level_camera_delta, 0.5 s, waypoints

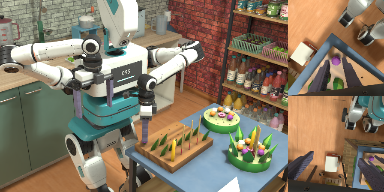R -170 645 1129, 0 100 0, 75 0 66, 128. L 28 836 1235, 0 100 0, -1 0 100, 35. Base. Camera 1752, 1 46 89, 100 -3 0

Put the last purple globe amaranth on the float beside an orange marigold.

R500500500 L500522500 B500500500
